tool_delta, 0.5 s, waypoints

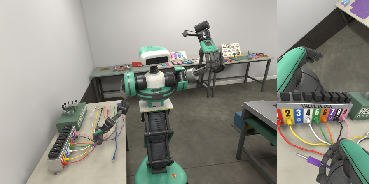R -391 853 993, -16 93 -32, -81 6 58, 0, tips 18 37 106, 19 54 108, 7 45 62, -10 43 56, -22 42 51. L 343 266 883, 0 100 0, -7 0 100, 96, tips 15 12 123, 21 -106 124, 4 -106 125, -13 -107 122, -28 -104 102. Base. Camera 1766, -4 40 91, 100 9 0

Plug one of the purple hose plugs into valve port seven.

R492602501487502542501t502519489i504482488m500500500r500500500l501499500 L500500500 B500500500
